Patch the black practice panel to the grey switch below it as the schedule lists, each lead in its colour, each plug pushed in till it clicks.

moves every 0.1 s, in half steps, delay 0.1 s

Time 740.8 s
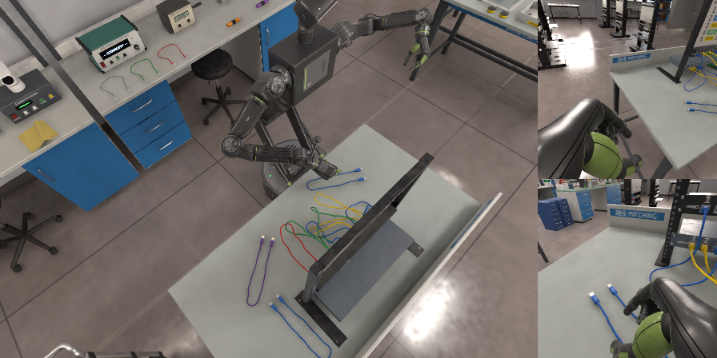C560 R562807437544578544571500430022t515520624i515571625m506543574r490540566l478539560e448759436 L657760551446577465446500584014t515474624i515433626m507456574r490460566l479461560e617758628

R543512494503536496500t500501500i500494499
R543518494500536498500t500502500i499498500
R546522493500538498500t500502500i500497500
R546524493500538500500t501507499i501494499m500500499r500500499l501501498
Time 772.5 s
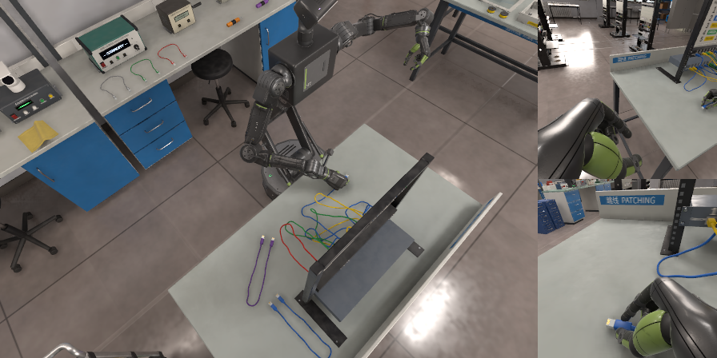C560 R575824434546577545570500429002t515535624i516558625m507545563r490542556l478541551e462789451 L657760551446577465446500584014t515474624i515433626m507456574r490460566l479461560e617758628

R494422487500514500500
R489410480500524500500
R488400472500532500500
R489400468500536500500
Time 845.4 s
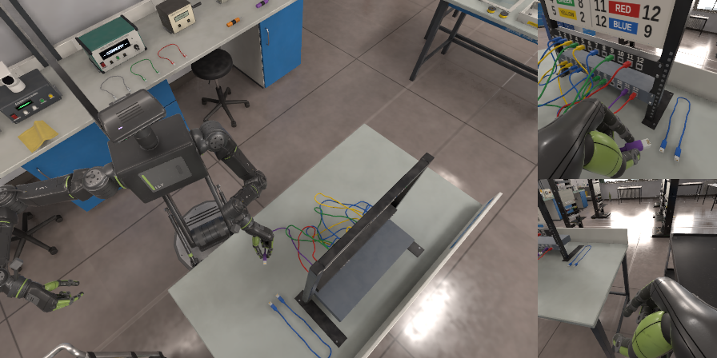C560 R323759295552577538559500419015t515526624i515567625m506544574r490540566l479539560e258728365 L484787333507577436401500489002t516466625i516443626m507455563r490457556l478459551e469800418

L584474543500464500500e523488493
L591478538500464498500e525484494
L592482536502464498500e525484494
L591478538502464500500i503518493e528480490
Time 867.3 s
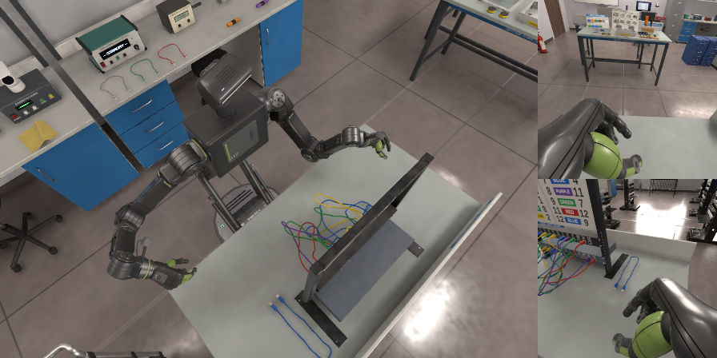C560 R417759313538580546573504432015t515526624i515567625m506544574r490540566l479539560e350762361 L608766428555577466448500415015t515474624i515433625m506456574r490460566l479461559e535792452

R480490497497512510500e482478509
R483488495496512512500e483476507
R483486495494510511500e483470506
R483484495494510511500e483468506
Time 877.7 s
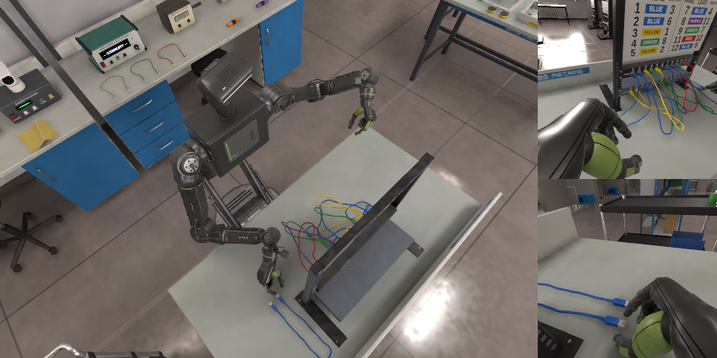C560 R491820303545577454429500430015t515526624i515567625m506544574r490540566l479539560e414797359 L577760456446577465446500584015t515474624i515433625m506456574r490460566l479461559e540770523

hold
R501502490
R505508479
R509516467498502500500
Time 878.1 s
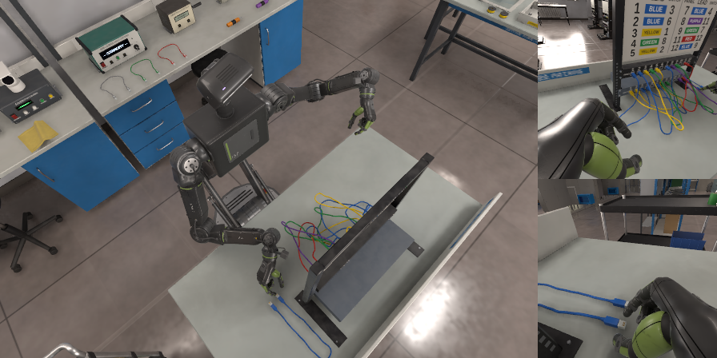C560 R492820302545577454429500430015t515526624i515567625m506544574r490540566l479539560e415796359 L577759456446576465446500584015t515474624i515433625m506456574r490460566l479461559e540770523

R512522463
R506524473
R502522488
R498518498
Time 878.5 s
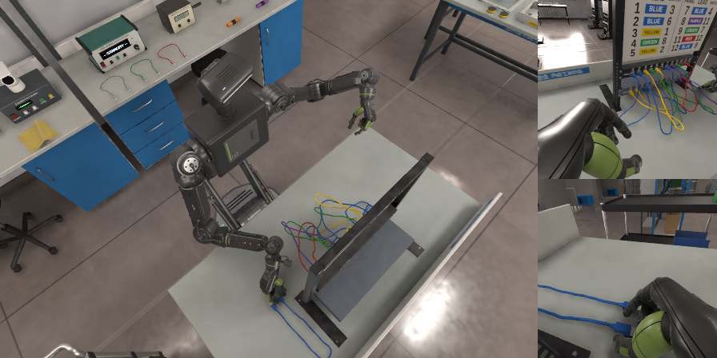C560 R494825295544577453428499431015t515526624i515567625m507544574r490540566l479539560e418796359 L577760456446576465446500584015t515474624i515433625m506456574r490460566l479461559e540770523

R498510502
R498504502
Rt499500501
Ri500499500
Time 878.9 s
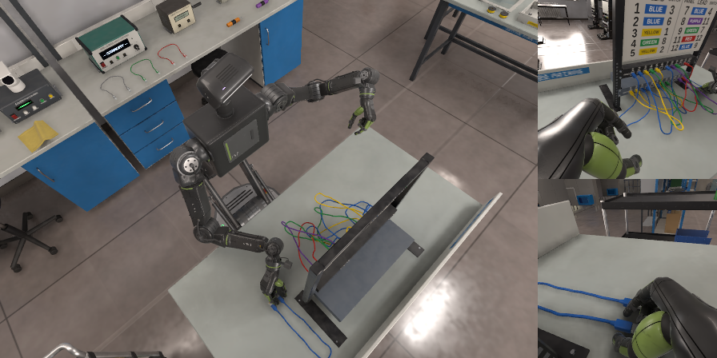C560 R494827295545576453428499430014t516526624i515567625m506544574r490540566l479539560e418796359 L577759456446576465446500584015t515474624i515433625m506456574r490460566l479461559e540770523

Rt499506499i501493498m500500499r500500498l500500499
R496502497t500513496i502486496m500500497r500500497l500500497
R496498497t498499500i499501500m500500501r499500500l500501500e499494494
R496490499t498494501m500500501r500500501l500500501
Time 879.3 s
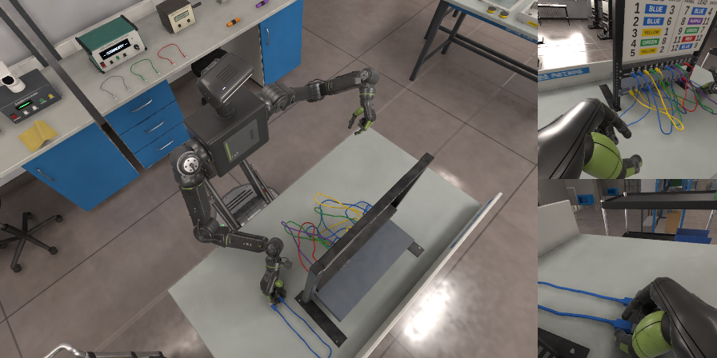C560 R494828295545577454428500430004t517533623i516560623m507544572r490540564l479539558e418796358 L577759456446576465446500584015t515474624i515433625m506456574r490460566l479461559e540770523

R498490500t497491502i498509502r500500502
Rt499496501i499504501
Rt500499500
Rt500507500i500496500
Rt501507500i501495500
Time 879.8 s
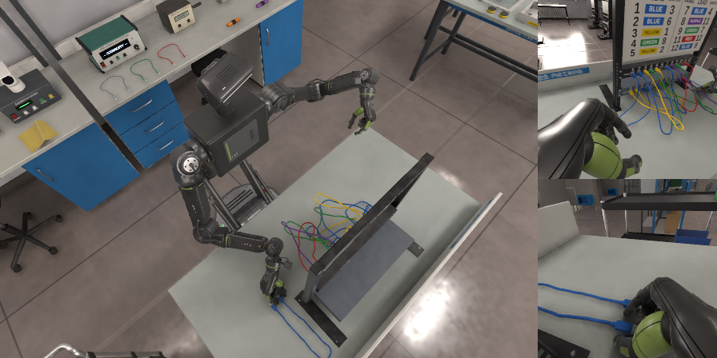C560 R494827295545576453428499430015t514525624i515568625m507544574r490540566l478539560e418795358 L577759456446576465446500584015t515474624i515433625m506456574r490460566l479461559e540770523

Ri500495500
Rt500505500i500495500
Rt500504500i500495500
Rt500504500i501495500
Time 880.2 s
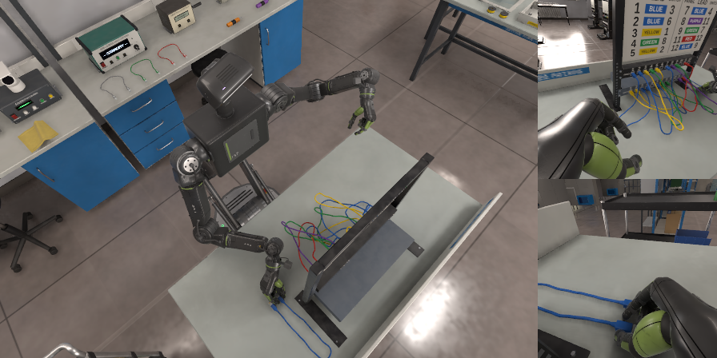C560 R494827295545576453428499430005t515533625i515562626m507544574r490540566l478539560e418795358 L577759456446576465446500584015t515474624i515433625m506456574r490460566l479461559e540770523

Ri500498500
Rt500506498i501493498r500500499l500500499
Rt501513495i502487495m500500497r500500497l501500497
Rt502517493i503483493
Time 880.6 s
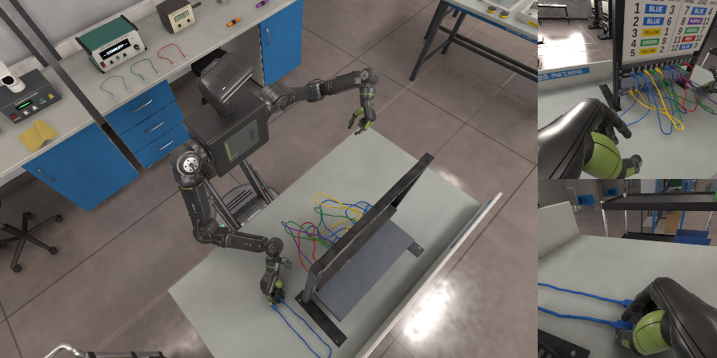C560 R494826295545576453428499430002t515535624i516559625m507544573r490540565l479539559e418795358 L577759456446576465446500584015t515474624i515433625m506456574r490460566l479461559e540770523

Rm500500497r500500497
Rt502517494i503484494m500500497r500500497l501501497
Rm500500497
Rm500500497r500500497
Rm500500497r500500497l500500498
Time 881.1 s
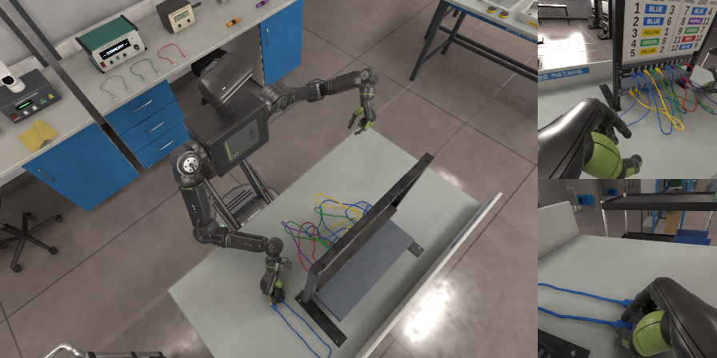C560 R494827295545576453428499430001t515535624i516559625m507544569r490540561l479540555e418795358 L577759456446576465446500584015t515474624i515433625m506456574r490460566l479461559e540770523

hold
Rm500500497r500501497l500500498
hold
Rm500500497l500501499e504508511
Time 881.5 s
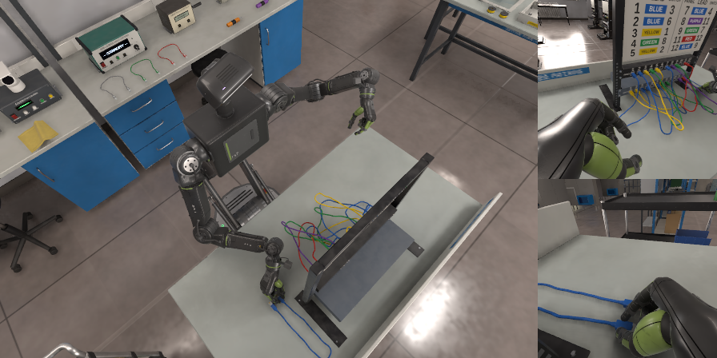C560 R494827295545576453428499430001t515535624i516559625m507544565r491540557l479540552e418795358 L577759456446576465446500584015t515474624i515433625m506456574r490460566l479461559e540770523

Re509514522
R498498502m500501498r499501499l500501499e510516528
R493494505e503512521
R488490510
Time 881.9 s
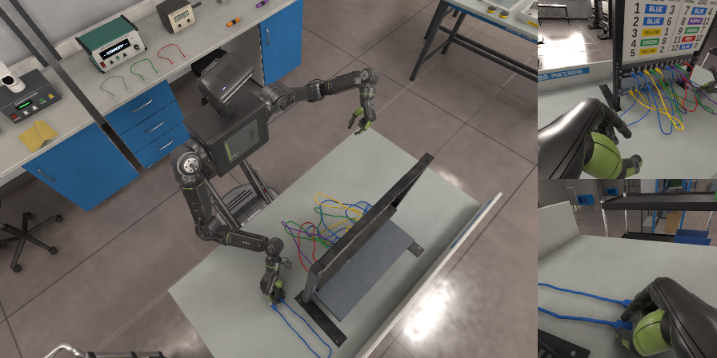C560 R494826296545576453428499430001t515535624i516559625m507545563r490541556l478541551e419798363 L577759456446576465446500584015t515474624i515433625m506456574r490460566l479461559e540770523

R479484519500498500500r500502499l500501499
R468478527500496500500
R453480529500488498500
R445484528500478498500
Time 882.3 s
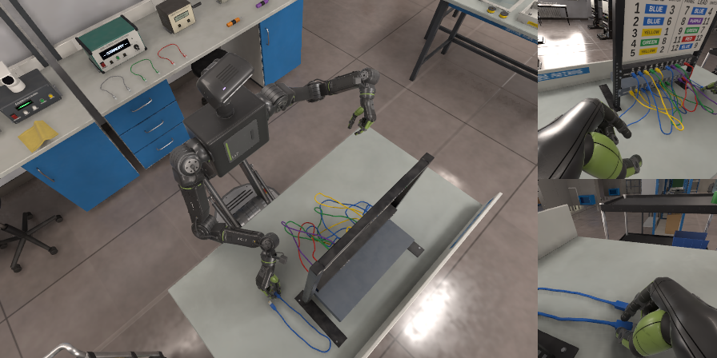C560 R488822301547576456431500427002t515535624i516559625m507545563r490543555l478542551e410800365 L577759456446576465446500584015t515474624i515433625m506456574r490460566l479461559e540770523

R437488527500470500500e395490496
R436492525500466500500e384476491
R436494525500464500500
R436494525500462500500
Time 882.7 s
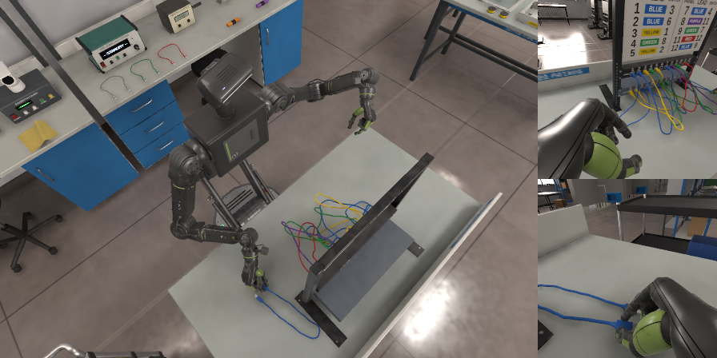C560 R475821307556576468451499413002t515535624i516559625m507545563r490543555l478542550e386795364 L577759456446576465446500584015t515474624i515433625m506456574r490460566l479461559e540770523

R436494525500462500500
R438494523500464500500
R441494517500464500500e400408481
R445496514502462500500t503517494
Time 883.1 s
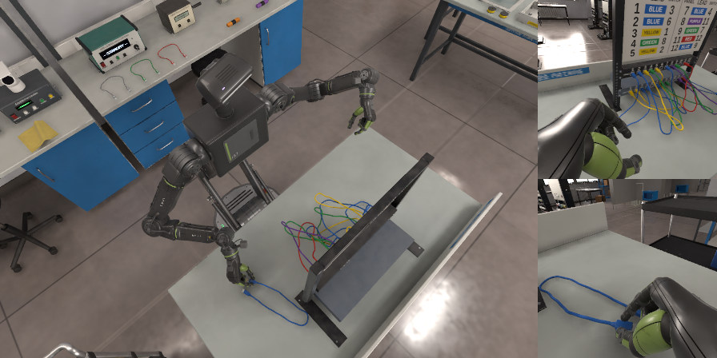C560 R462820313562577484476499403002t515535624i516559625m507545563r490543555l478542550e363780362 L577759456446576465446500584015t515474624i515433625m506456574r490460566l479461559e540770523

R450496509502462500500
R453498505500464500500
R453498501500464500500
R455498501500464498500
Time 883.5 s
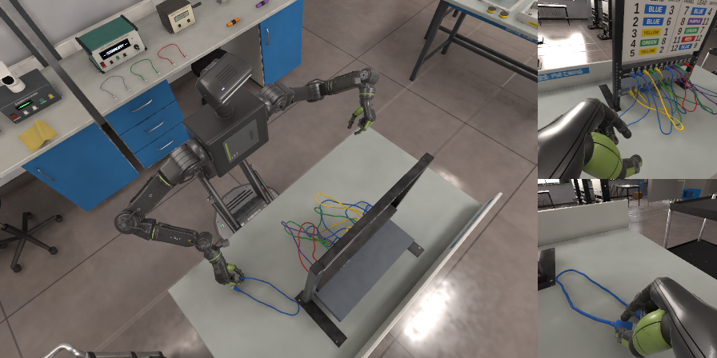C560 R451820316564577502504499400002t516535624i516559625m507545563r490543555l478542550e350757357 L577759456446576465446500584015t515474624i515433625m506456574r490460566l479461559e540770523

R457498504500462498500
R457500506502462500500
R457500506502462502500
R459500504500464500500
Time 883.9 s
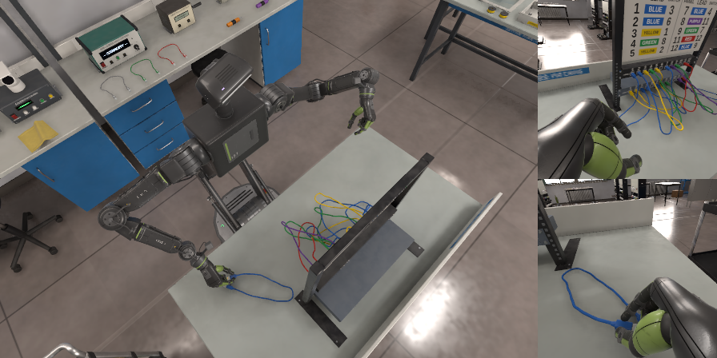C560 R442819317561577520531500405002t516535624i516559625m507545563r490543555l478542550e347741355 L577759456446577465446500584015t515474624i515433625m506456574r490460566l479461559e540770523

R468498499500464498500
R477498494500464500500
R488500488500462500500e515494482
R496500485502464502500e524500473
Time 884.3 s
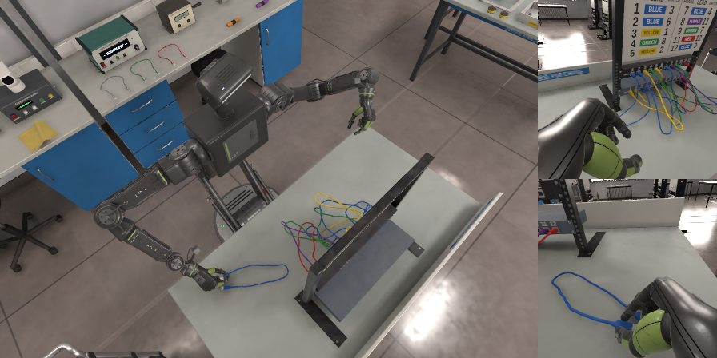C560 R436820317554577535556499417002t516535624i516559625m507545563r490543555l478542550e348738353 L577759456446577465446500584015t515474624i515433625m506456574r490460566l479461559e540770523

R504498486502470500500e527496472
R501498490500478500500 L500500500
R498496490498482500500
R498494490500484500500
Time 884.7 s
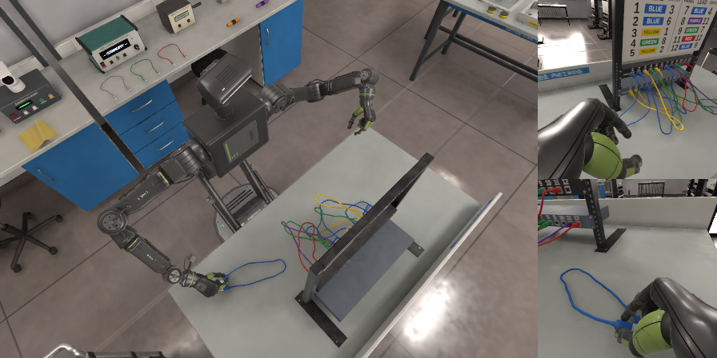C560 R436819315546577545570499429002t516535624i516559625m507545563r490543555l478542550e352737348 L577759456446577465446500584015t515474624i515433625m506456574r490460566l479461559e540770523

R501496490500482500500
R504500488500474500500
R504498484500466500500
R503498482500464500500
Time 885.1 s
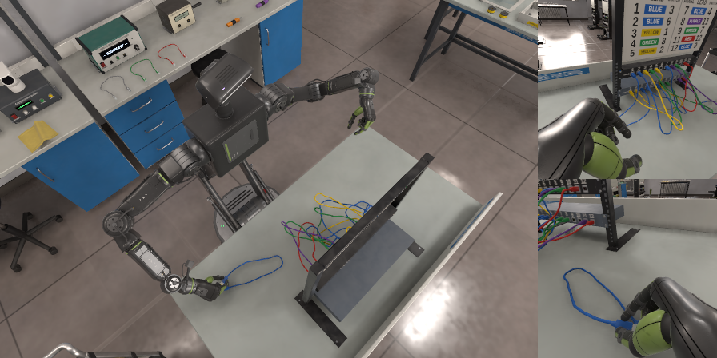C560 R436819312536577553583499444002t516535624i516559625m507545563r490543555l478542550e354749349 L577759456446577465446500584015t515474624i515433625m506456574r490460566l479461559e540770523

R503498482500464500500
R505496483500464500500
R505496483500462502500
R502496484500462502500
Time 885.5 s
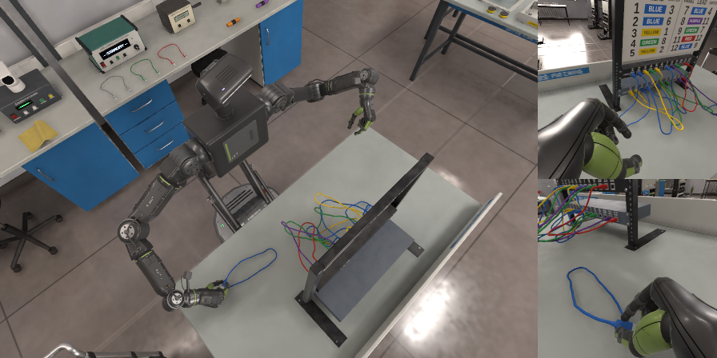C560 R436819309521577560595500468002t516535624i516559625m507545563r490543555l478542550e364760344 L577759456446577465446500584015t515474624i515433625m506456574r490460566l479461559e540770523

R502498486502464500500
R504504488502468500500
R503512490500474500500
R501524494500482500500
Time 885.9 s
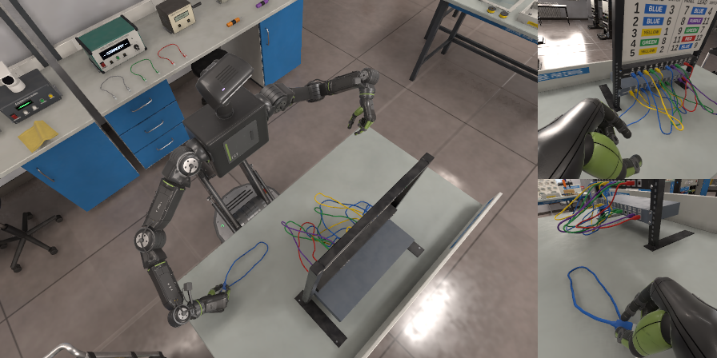C560 R436820306506577564600500491002t516535624i516559625m507545563r490543555l478542550e378766339 L577759456446577465446500584015t515474624i515433625m506456574r490460566l479461559e540770523

R498532498500490500500
R498534500
R498526502
R497526504498500502500
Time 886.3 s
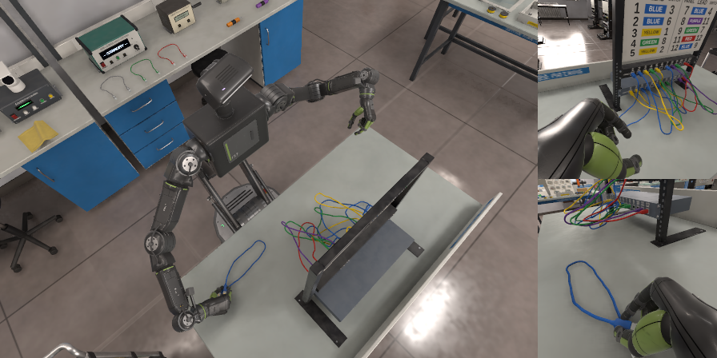C560 R436826305503576564600499496001t519536624i516559625m507545563r490543555l478542550e384769338 L577759456446577465446500584015t515474624i515433625m506456574r490460566l479461559e540770523

R498516502
hold
hold
R496508501
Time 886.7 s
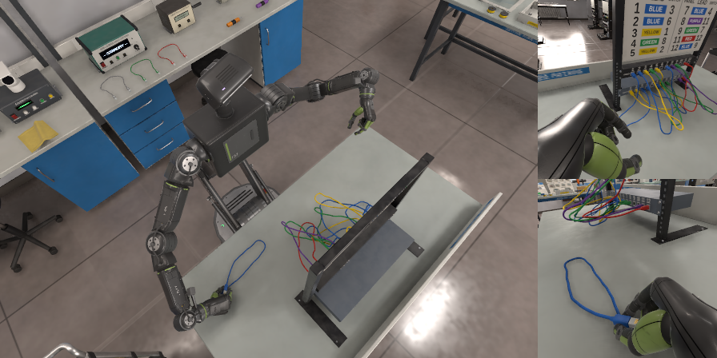C560 R436827305503577564600499496000t520538623i517557624m507545563r490543555l478542550e384769338 L577760456446576465446500584015t515474624i515433625m506456574r490460566l479461559e540770523

Rt497514495
hold
Rt497513495i502487495r500500501l500500501
Rt496505498i501494498m500500502r500500503l501499503
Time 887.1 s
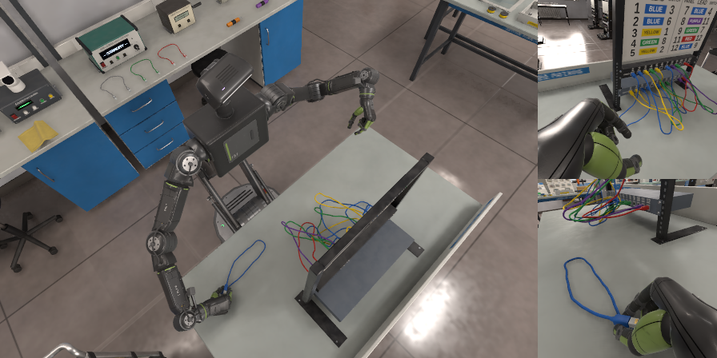C560 R436827305503577564600499496000t520537624i517558625m507545563r490543556l478542551e384769338 L577760456446576465446500584015t515474624i515433625m506456574r490460566l479461559e540770523

Rt495495500i499504500m500499507r500498507l501497507
Rt495490501i498509501m499499510l501497506
Rt495490501i498510501l500499505
Rt496490500i498511501m500500505r500500502l500500503
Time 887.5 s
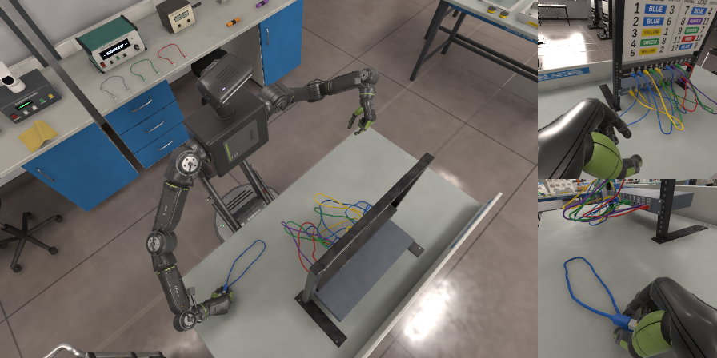C560 R436827305503577564600499496006t518531624i516561625m506544572r490541562l479539557e384769338 L577759456446576465446500584015t515474624i515433625m506456574r490460566l479461559e540770523

Rt496491500i498510501m500500502r500500502
Rt495492500i498509501m500500502r500500502
Ri498509501m500500501r500500502
Rt497500500i499503500r500499502
Rt499508499i500494499m500500498r500499500l500500499
